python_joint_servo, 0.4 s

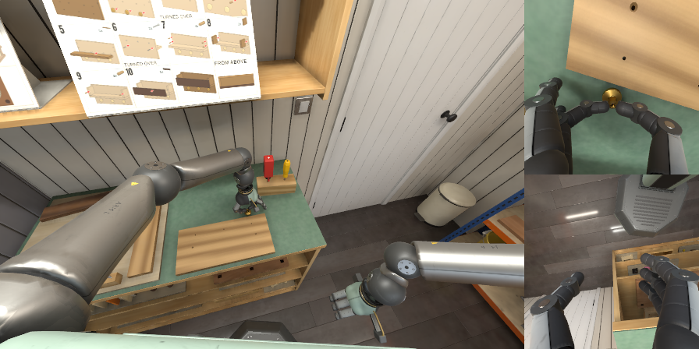R joints 70 64 -121 130 -53 -37 46, 256 -280 903, -1 0 -100, -18 98 0, 83, tips 0 -51 145, 23 50 147, 0 50 146, -23 50 147. L joints 71 8 -100 49 -68 -6 71, 604 87 893, 0 0 -100, -49 87 0, 8, tips 0 15 130, 23 -78 145, 0 -11 130, -23 -79 145. Torso joints 915. Base. Head 2 47. Camera 135 2 1641, 68 3 -73, 4 -100 0
right.servo_j([1.220, 1.110, -2.119, 2.268, -0.931, -0.639, 0.802])
right.gripper.move(0.083)
right.move_thumb(0.000, -0.051, 0.145)
right.move_index(0.023, 0.050, 0.147)
right.move_middle(0.000, 0.050, 0.146)
right.move_ring(-0.023, 0.050, 0.147)
left.servo_j([1.244, 0.134, -1.751, 0.849, -1.190, -0.096, 1.242])
left.gripper.move(0.008)
left.move_thumb(0.000, 0.015, 0.130)
left.move_index(0.023, -0.078, 0.145)
left.move_middle(0.000, -0.011, 0.130)
left.move_ring(-0.023, -0.079, 0.145)
torso.move(0.915)
base.move(0.000, 0.000, 0.000)
head.move(0.040, 0.820)

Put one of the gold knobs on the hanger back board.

right.servo_j([1.220, 1.108, -2.119, 2.268, -0.933, -0.639, 0.805])
right.move_index(0.023, 0.050, 0.146)
right.move_middle(0.000, 0.050, 0.147)
left.servo_j([1.229, 0.096, -1.765, 0.768, -1.169, -0.075, 1.207])
left.gripper.move(0.000)
left.move_thumb(0.000, 0.009, 0.126)
left.move_index(0.023, -0.077, 0.145)
left.move_middle(0.000, -0.003, 0.126)
left.move_ring(-0.023, -0.078, 0.145)
head.move(0.038, 0.820)
